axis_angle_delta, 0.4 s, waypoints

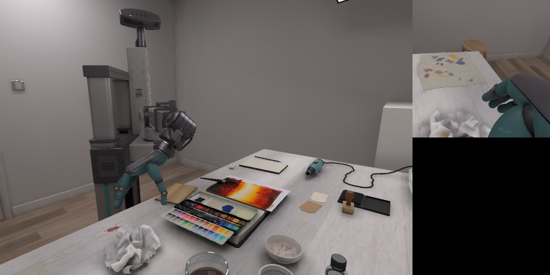R 92 -724 116, 3 -45 -89, -100 -6 0, 93, tips 15 -10 122, 21 103 119, 4 105 123, -13 105 119, -28 102 98. Camera 211 -1247 383, 9 98 -20, 100 -9 0

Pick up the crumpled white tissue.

position: -0.1 -0.3 -0.9; rotation: 0.05 -0.11 -0.99 0.5; thumb: 0.0 0.4 0.0; index: 0.0 -0.3 0.1; middle: 0.0 -0.4 0.0; ring: 0.0 -0.4 0.0; little: 0.0 -0.2 0.1
